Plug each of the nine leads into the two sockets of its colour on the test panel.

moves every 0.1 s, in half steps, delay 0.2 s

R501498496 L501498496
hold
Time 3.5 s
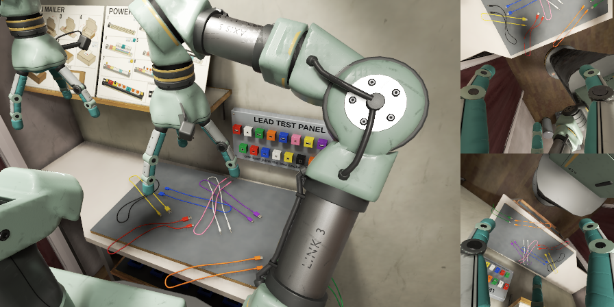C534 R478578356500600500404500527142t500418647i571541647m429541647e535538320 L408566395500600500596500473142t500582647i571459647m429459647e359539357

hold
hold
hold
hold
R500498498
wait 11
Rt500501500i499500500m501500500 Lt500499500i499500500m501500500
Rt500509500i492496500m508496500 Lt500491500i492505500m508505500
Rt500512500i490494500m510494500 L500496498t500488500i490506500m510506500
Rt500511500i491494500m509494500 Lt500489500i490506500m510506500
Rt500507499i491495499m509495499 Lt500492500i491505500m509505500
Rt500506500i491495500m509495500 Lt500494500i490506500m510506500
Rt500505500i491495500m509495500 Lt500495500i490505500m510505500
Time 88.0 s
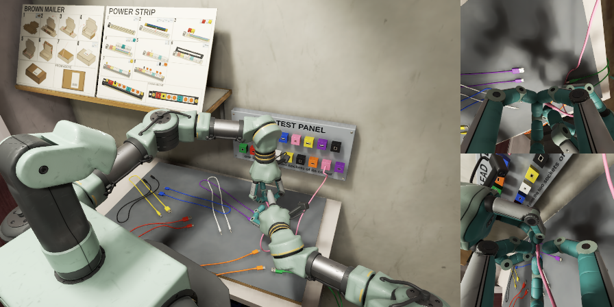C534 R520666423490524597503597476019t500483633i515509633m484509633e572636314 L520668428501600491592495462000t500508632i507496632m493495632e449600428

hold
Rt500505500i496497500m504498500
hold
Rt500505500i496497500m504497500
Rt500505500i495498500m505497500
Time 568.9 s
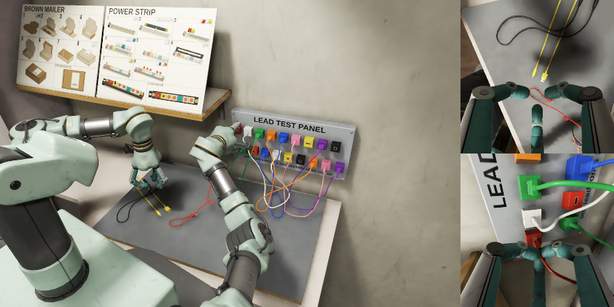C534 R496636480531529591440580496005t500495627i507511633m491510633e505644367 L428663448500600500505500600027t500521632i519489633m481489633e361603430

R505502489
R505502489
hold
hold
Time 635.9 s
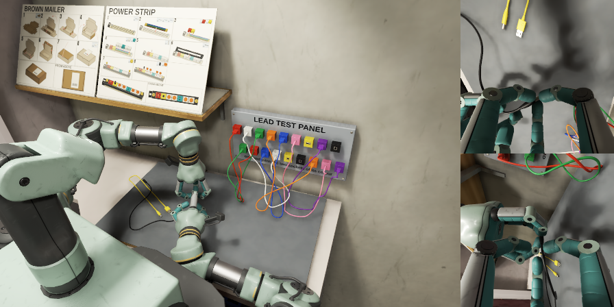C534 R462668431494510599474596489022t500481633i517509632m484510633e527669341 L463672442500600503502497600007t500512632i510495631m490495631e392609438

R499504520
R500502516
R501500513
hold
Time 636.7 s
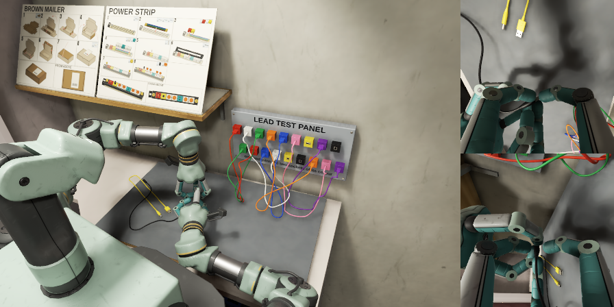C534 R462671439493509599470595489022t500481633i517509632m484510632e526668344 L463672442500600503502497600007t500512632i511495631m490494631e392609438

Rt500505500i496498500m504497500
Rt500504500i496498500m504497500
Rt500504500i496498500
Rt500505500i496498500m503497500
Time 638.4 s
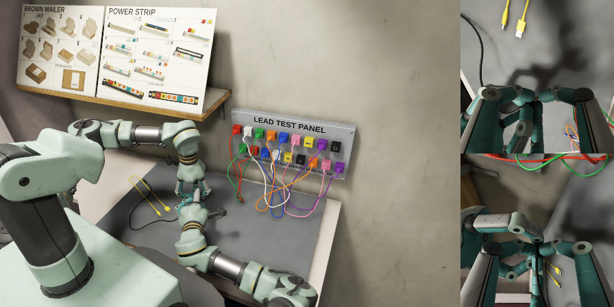C534 R462671439493509599470595489006t500489632i510506632m492506631e526668344 L463672443500600503502497600009t500512631i512493632m489493632e392609438

L429470512t500504501i504498500m497498501
R503496497i485490487 L402474508502500499500t500503501
R511494496500502498500 L379476492491500502500i501499501m499499501
R528492496500504498500t500513490i483489485m515491487 L368476476482500506500m501497500
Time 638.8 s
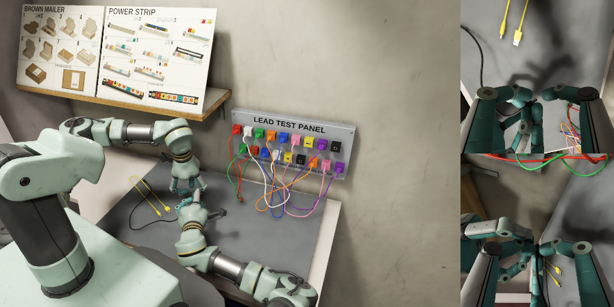C534 R462671439493509599470595489006t500489632i510506632m492506631e526668344 L458668445504599512502488599019t500517632i515491632m484492632e385607437

R549486491501508494500e531486491 L385476471480500508500m500499500
R573482486502512492500 L410480471482500506500
R599476482505516489500t500511491i485490487m513492489 L445486479488500506500
R616474480505518487500t500510492i486491488m511493491
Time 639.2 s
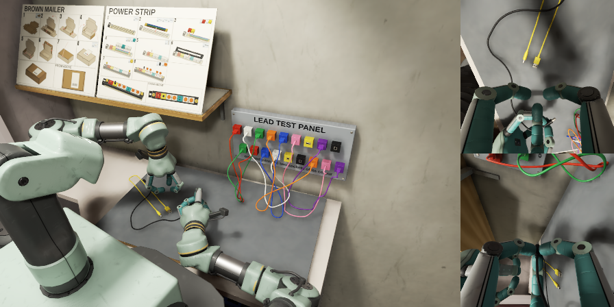C534 R465670438494509599471595489006t500489632i510506632m492506631e528667343 L439665444502600505501495600022t500519632i517490632m483490633e368605433

R624470477506520485500
R629468476504522482500
R629468476504522482500e567468458
R629470476504522482500
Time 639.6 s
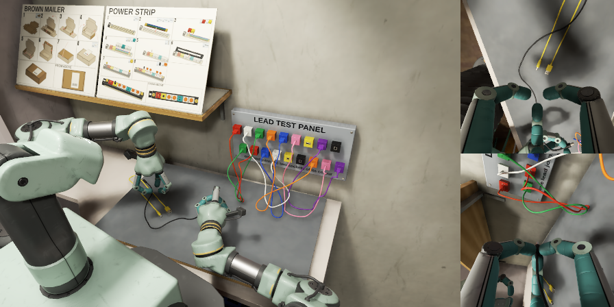C534 R482666436504507600477597494006t500489632i510506632m492506631e538665337 L432663441500600500502500600022t500519632i517490632m483490633e362605431

R630468479504522484500
R631468477502522484500t500511492i485491488m513492489
R631468477502522484500
R628470478502522482500
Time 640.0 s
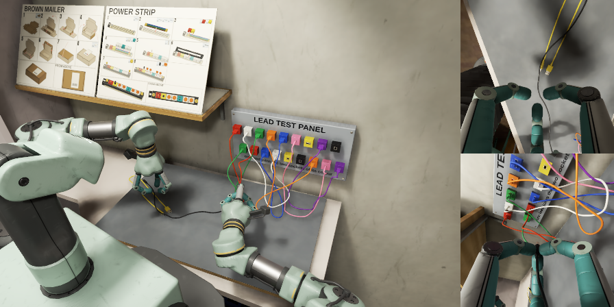C534 R503662433516504599486599498006t500489632i510506632m492506631e548660330 L432663441500600500501500600022t500519632i517490632m483490633e362605431

R622472489502520484500
R615476502501518486500
R600480527500514490500e528456496
R585486548500510492500
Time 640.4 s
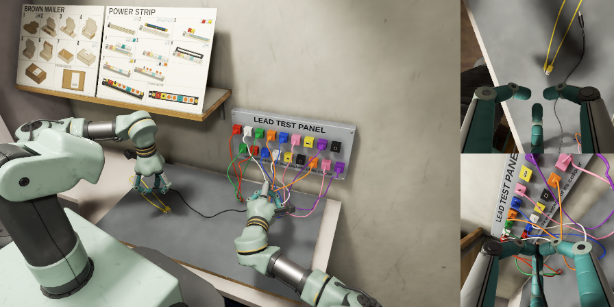C534 R524657430528501596495600500006t500489632i510506632m492506631e556655323 L432663441500600500501500600022t500519632i517490632m483490633e362605431

R570490570
R558494579
R546496576
R535500563t500513491i483490487m515491488
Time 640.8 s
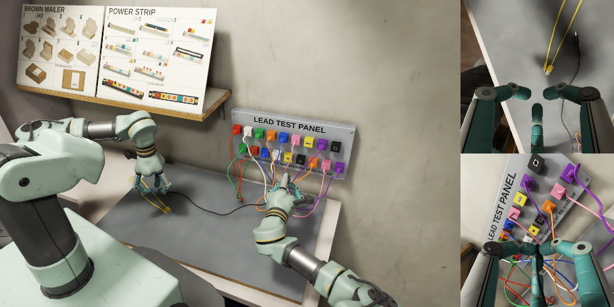C534 R539655436534500594500600500006t500489632i510506632m492506631e559649324 L432663441500600500501500600022t500519632i517490632m483490633e362605431

R525500543t500514489i482489484m517490485
R517500524t500515489i481489483m517489485
Rm518489484
hold
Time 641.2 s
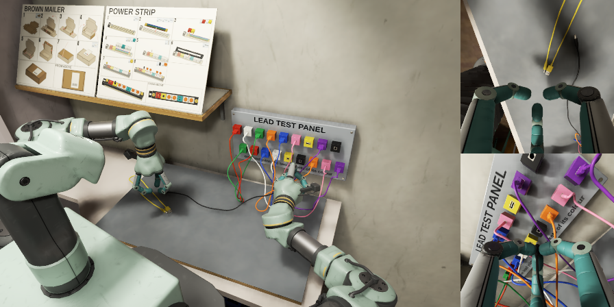C534 R545655448534500594500600500006t500489633i510506632m492506631e557645330 L432663441500600500501500600022t500519632i517490632m483490633e362605431

Ri480488483
hold
hold
hold
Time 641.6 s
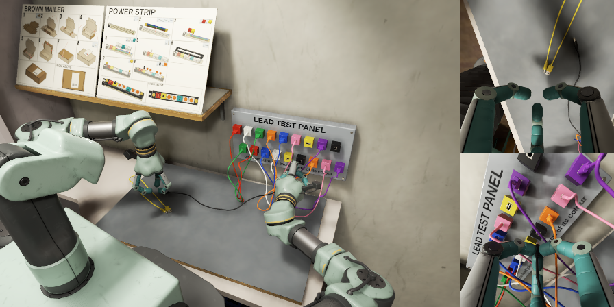C534 R546656449534500594500600500006t500489633i510506632m492506631e557645331 L432663441500600500501500600022t500519632i517490632m483490633e362605431

hold
hold
R501496496
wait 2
R505496503500502500500
R507496512500504500500
R513494522500506500500
R516494528500508500500
R515494526
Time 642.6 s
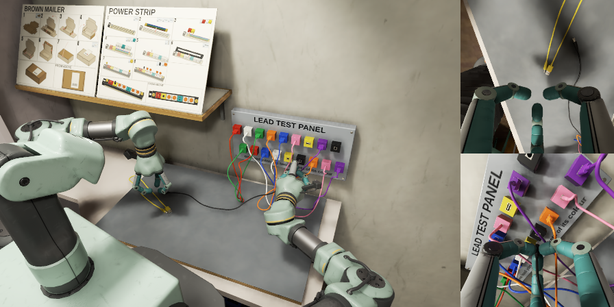C534 R547655450535500594500600500006t500489633i510506633m492505632e556645332 L432663441500600500501500600022t500519632i517490632m483490633e362605431

R513496522
R512496517500502500500
R510496517
R510496519
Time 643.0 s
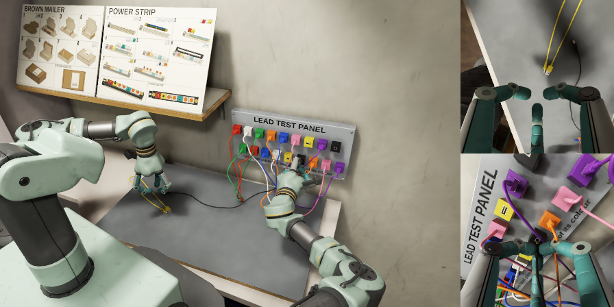C534 R549655455538500592500600500006t500489633i510506633m492505632e554644336 L432663441500600500501500600022t500519632i517490632m483490633e362605431

R512496521t500516487i479488481m519488483
R513496524
R515496526
R513496524
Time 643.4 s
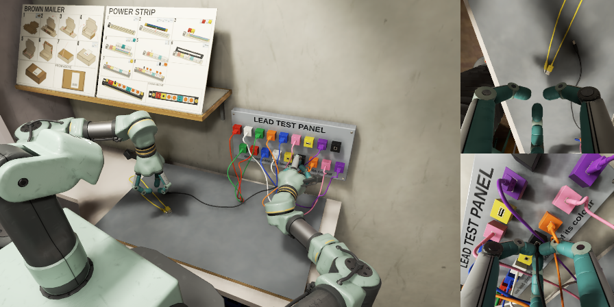C534 R550655457539500592500600500006t500489633i510506633m492506632e553644338 L431663441500600500501500600022t500519632i517490632m483490633e362605431

hold
hold
R508498510
R506498508
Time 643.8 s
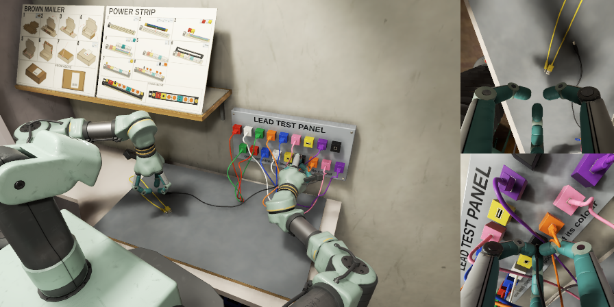C534 R551655458539500592500600500006t500489632i510507632m491506632e552644339 L432663441500600500502500600022t500519632i517490632m483490633e362605431

R503498503
hold
hold
hold
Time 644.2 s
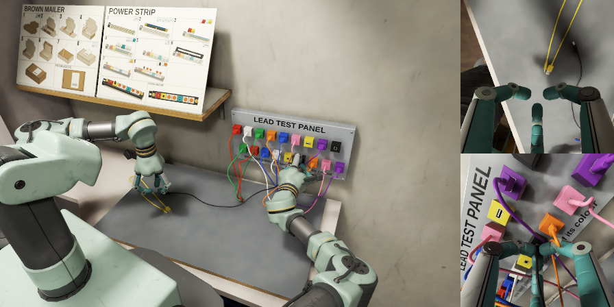C534 R551655458539500592500600500006t500489632i510507632m491506632e552644339 L432663441500600500501500600022t500519632i517490632m483490633e362605431

hold
R503498503t500514490i481489484m517489485 L495510505500506502500t500499500m501500500
Rt500506495i490494492m508495492 L488528516497516503500
Rt500496499i501500498m497501499 L476556531497528505500
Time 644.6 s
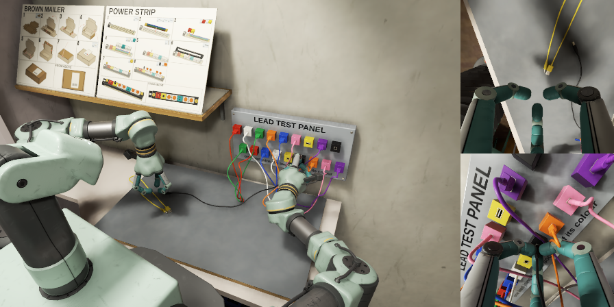C534 R551655458539500592501600500006t500489632i510507632m491506632e552644339 L432663441500600500501500600022t500519632i517490632m483490633e362605431

R502496500t500493501i505503501m493503501 L467580546496540507500
R499496496t500493501i506503501m492504502 L468588560498550510500
R491494484t500495501i506503502m494504502 L477584573497554512500e534518512
R484492463502502500500t500499500i505502501m498502501e511502486 L501560586499554512500
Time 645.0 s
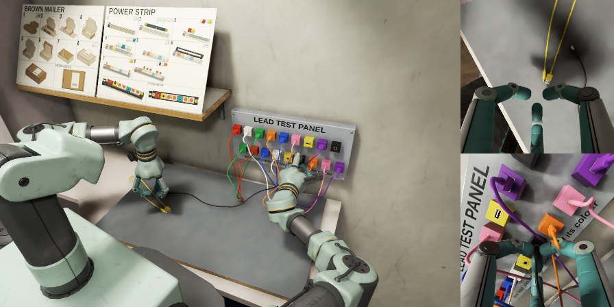C534 R551655459539500592500600500011t500486631i511507631m489506631e552644339 L429671445498600499514502599021t500518632i517490632m484490633e362607431

R478488446500504500500i502501500e516506475 L523538596501548513500
R468482425500506500500m501500500e521512464 L533518588502536509500
R460478407500506502500i499499500e523520454 L529506568503524507500
R450474390 L518500539501512502500
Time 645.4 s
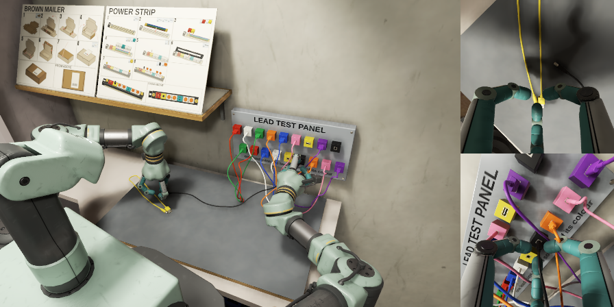C534 R549654454540500592500600500022t500482632i517510633m484510633e554644337 L428683460490599499544506590021t500518632i517490632m484490633e368609433

R446476377500500500500t500499500m499500500
R459480367498494500500
R479486362496484501500
R507496354491472502500
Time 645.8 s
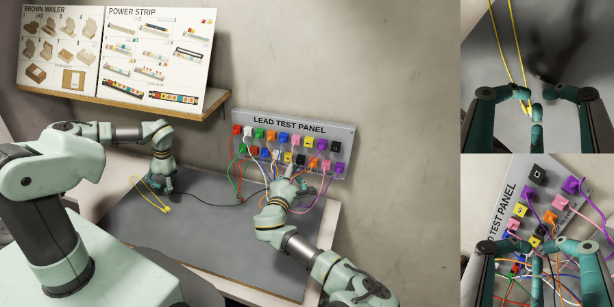C534 R542651440542501591500600500021t500482632i516509633m484509633e558647328 L430684467488599500550506586021t500518632i517490632m484490633e376609435

R531502349489462504500
R546506346487456503500
R548506353487454503500
R539506376487460503500
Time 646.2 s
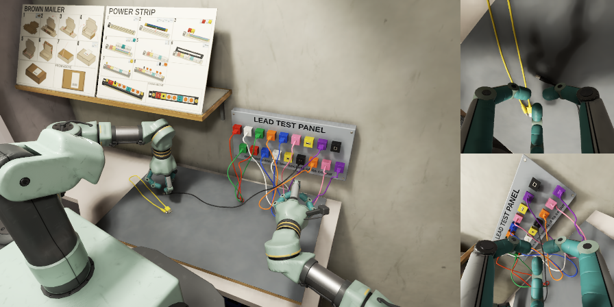C534 R542651415528505596499600495022t500481632i516509633m483510633e568645307 L431684468488599500550506586021t500518632i517490632m484490633e376609435

R528506406489470502500
R515502444493482503500
hold
hold
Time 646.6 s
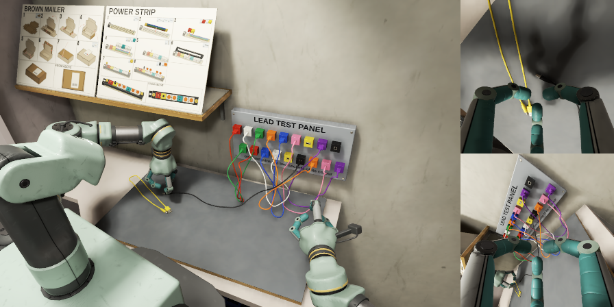C534 R548652396508512599499599488022t500481632i516509633m483510633e575632278 L431683467488599500550506586021t500518632i517490632m484490633e376609435

R501498496500498500500
hold
R499498498
hold
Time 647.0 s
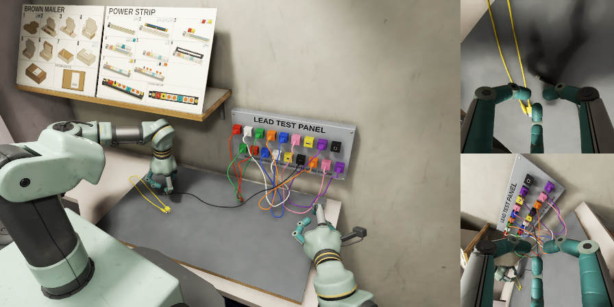C534 R548652394505513599499599487022t500481632i516509633m483510633e575630273 L431684468488599500550506586021t500518632i517490632m484490633e377609435

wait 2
R498498501 L498498500
R498498501
L498498500
L498498500
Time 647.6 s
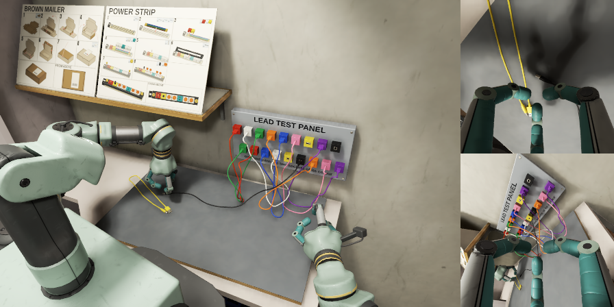C534 R548652394505513599499599488022t500481632i516509633m483510633e575630273 L431683467488599500550506586021t500518632i517490632m484490633e376609435

hold
hold
L497508503
L494522509
L490540516500498500500
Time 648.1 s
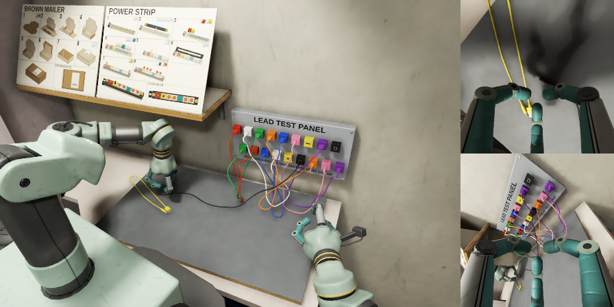C534 R548653395505513599499599488022t500481632i516509633m483510633e575631274 L431684468488599500550506586021t500518632i517490632m484490633e376609435

L487550520500496500500
L488552516
L494542509500498500500
L497530503
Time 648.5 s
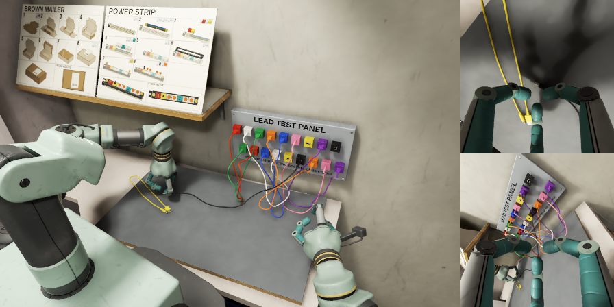C534 R548652395505513599499599488022t500481632i516509633m483510633e575631274 L429689470488599500549506587021t500518632i517490632m484490633e377612436

L498516500
L499508498
hold
Lt500501501
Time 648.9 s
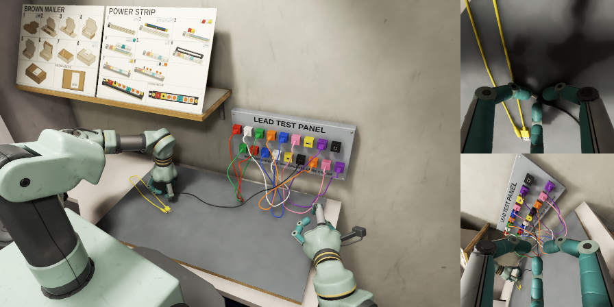C534 R548652395505513599499599487022t500481632i516509633m483510633e575631274 L429695471488599499549506587021t500518632i517490632m484490633e378615436

Lt500497501i497502500m503502501
Lt500496501i496502500m503503501
Li496503500
Lt500496500i496503500m504503500
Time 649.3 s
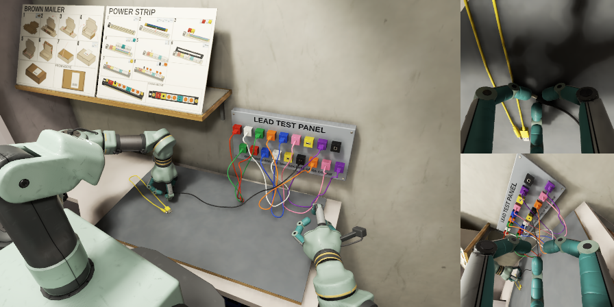C534 R548652394505512599499599488022t500481632i516509633m483510633e575631274 L429695471488599500549506587020t500517632i516491633m485490632e378616436

Lt500496500i496503500m504503500
Lt500501500i499500500m500501500
Lt500499499i497501497m502502498
Lt500498498i496502496m503503497
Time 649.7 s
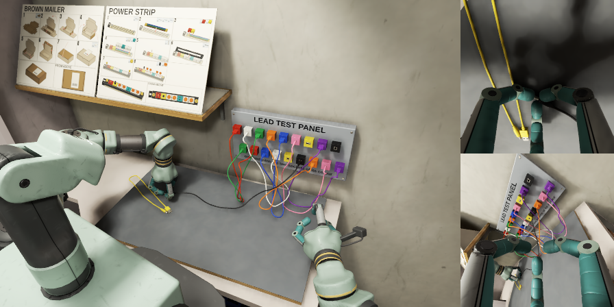C534 R548653394505512599499599488022t500481632i516509633m483510633e575631274 L429695471488599500549506587010t500513633i512494633m489493633e378616436

L496502499m504503498
Li497502499
hold
hold
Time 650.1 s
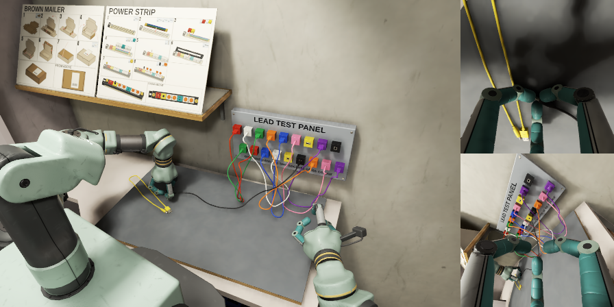C534 R548653394505512599499599488022t500481632i516509633m483510633e575631274 L429695471488599500549506587009t500513632i510494631m489493632e378616436

L496498499t500496498i496502498m505504497
L496494499
L497486497
R496498499 L496474493500502500500m506504496
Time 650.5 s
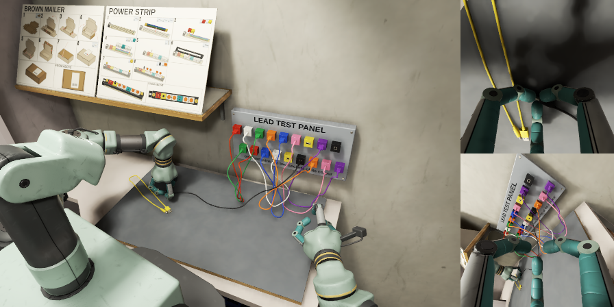C534 R548652394505512599499599488022t500481632i516509633m483510633e575631274 L429695471488599500549506587009t500513632i510495632m489493632e379616436

R485498501e503496513 L493462478500510500500
R468500505500498500500 L487454458500520500500
R440502513502496500500 L483450432500536498500t500496498i499501500m503504498
R411506521502494500500 L479450411499552498500t500497499i500500501
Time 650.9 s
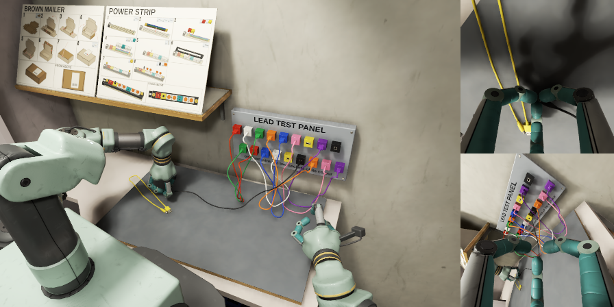C534 R547653395505513599499599487022t500481632i516509633m483510633e575631274 L428691470488599500551506586006t500512632i508496631m491494631e377614436

R390510524502492500500 L491452397499564496500m502504499
R379510527502492500500 L510456396497572495500t500497498
R376512529500492500500 L541460403497574495500m503504497
R374512528502492500500 L568462411497576497500t500496497i499501499
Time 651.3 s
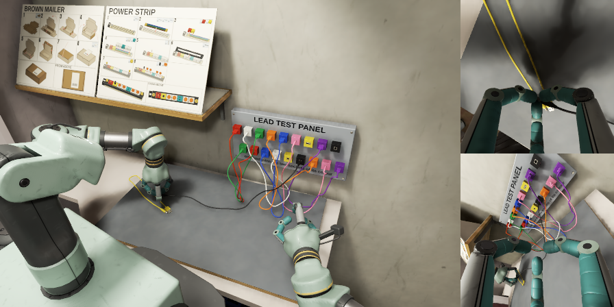C534 R534654398501512599499599488022t500481632i516509633m483510633e575634282 L426684457490599503573505569006t500512632i508495632m490494632e368609433

R374512528502490499500 L589466418497576497500m504505497
R375514526502490500500 L598466422497576497500
R375512526502490499500e449556605 L602468423495576497500
R373512526502492500500 L602466425495576497500
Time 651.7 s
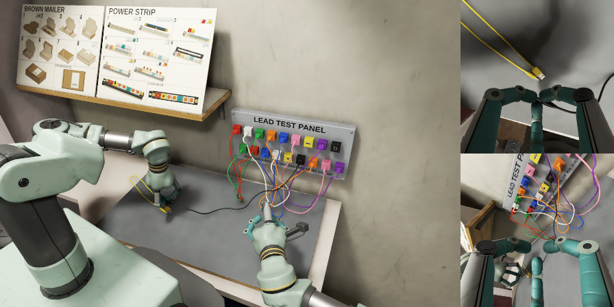C534 R514656403497511599500599489022t500481632i516509633m483510633e571643298 L437678443494600505594504533006t500512632i508496631m490494632e371606434

R372510528502492500500 L600468431495576497500i501500501m502504498
R374512528502492500500 L594470442497572497500
R374512528500490500500 L574476472497562497500
R374512528500490500500 L552484504497548497500
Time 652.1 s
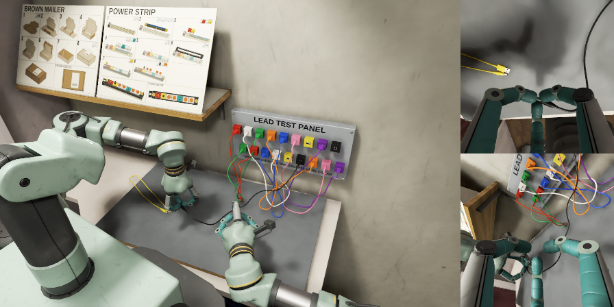C534 R494659408492510599500600490022t500481632i516509633m483510633e561653314 L453674432497600504600503492006t500512632i508496632m490494632e384602436

R377510527502490500500e415538583 L526490529497532497500i498501498m503504498
R383510526502492500500 L507496539499518498500
R403508521502494500500 L499498531i499500499
R429504514
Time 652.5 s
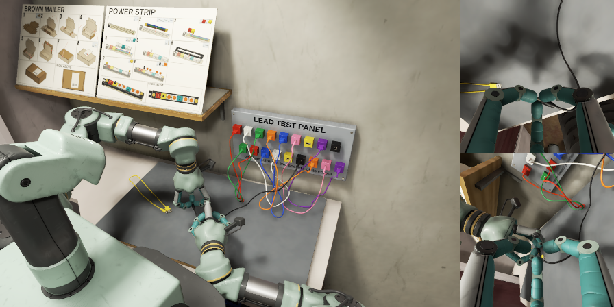C534 R474661412487510599501600490022t500481632i516509633m483510633e548662328 L462672432499600503594502466006t500512632i508496631m490494632e393600437

R460500505500496500500
hold
hold
R499498498
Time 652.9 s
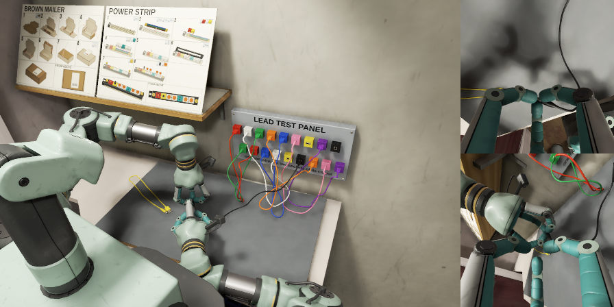C534 R463662415485509598501600491022t500481632i516509633m483510633e538666336 L461672436500600503593501464006t500512632i508496631m490494632e393600437

hold
hold
R502502509499494498500
R504506519497486497500
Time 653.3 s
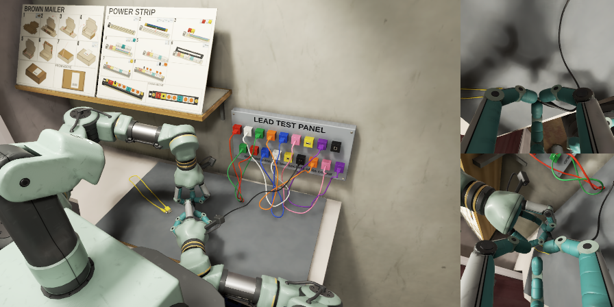C534 R462662415484509598501600491022t500481632i516509633m483510633e538666336 L461672435500600503593501464006t500512632i508496631m490494632e393600437

R508512535493478496500
R510518545490472498500
R509520549490476498500
R507520549492484498500 Li501500500
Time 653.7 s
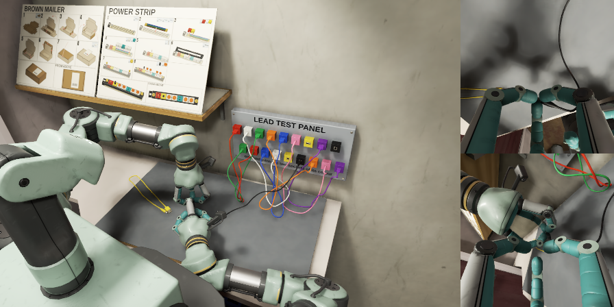C534 R462664419477512597503599489022t500481632i516509633m483510633e541661338 L461672435500600503593501464006t500512632i508496631m490494632e393600437

R502518544
R499516539498496500500
R497514532 Li498500499
R494512525
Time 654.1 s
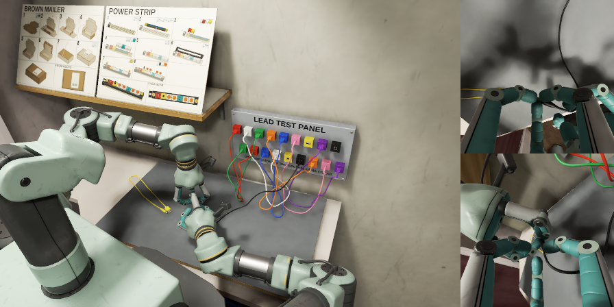C534 R463667426469516594505599485022t500481632i516509633m483510633e545653341 L461672435500600503593501464006t500512632i508496631m490494632e392600437

R496510518
R495508511
hold
Li500500501
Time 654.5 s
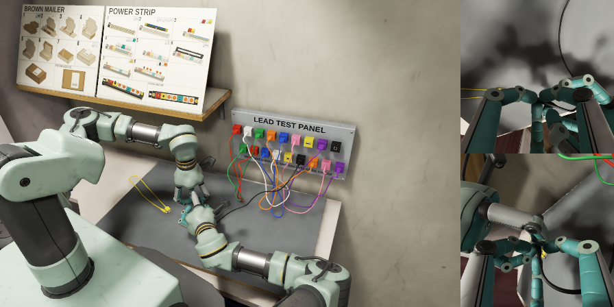C534 R462670431468516593505599485022t500481632i516509633m483510633e543653343 L461672435500600503593501464006t500512632i508496630m490494632e392600437

hold
R500496498t500504500i496498500m504498500
Rt500505500i496497500
Ri495497500m505497500
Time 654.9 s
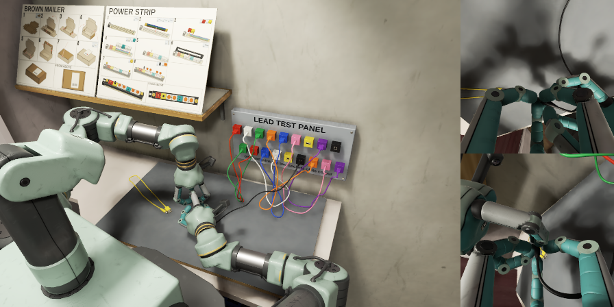C534 R462670432468516593505599485022t500481632i516509633m484509633e542653343 L461672435500600503593501464006t500512632i508496631m490494632e392600437

Rt500504501i496497500m505497500
Rt500504501i496497500m505497500
Rt500504500i496497500m501500500 Li500501499
Rt500500499i499499499m502499499
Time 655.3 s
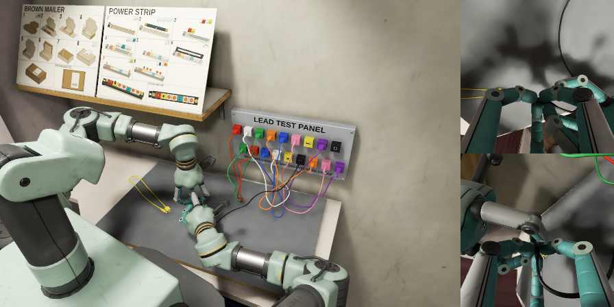C534 R462670432468516593505599485010t500487633i511507633m489506633e542653343 L461672436500600503593501464006t500512632i508496631m490494632e392600437

Rt500505495i492495493m510495492
Rt500511491i485491486m517490485
Rm515491487 Lt500497498i499500500m502503498
Rt500510493i485492488 Lt500498499i500499500
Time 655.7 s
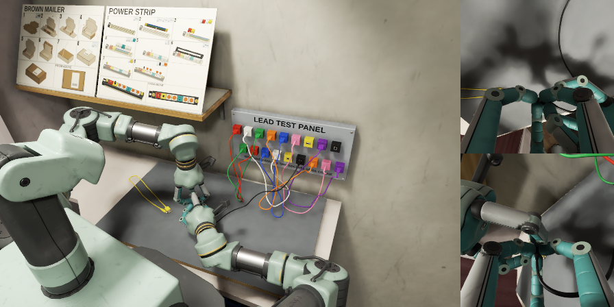C534 R462670432468516593505599485007t500489632i509506632m490506632e542653343 L461672435500600503593501464005t500512632i508496630m490494632e392600437

Rm515491488
Rt500511493
Ri484491487m516491487
Rt500511492
Ri483490486m517490486
Rt500511492
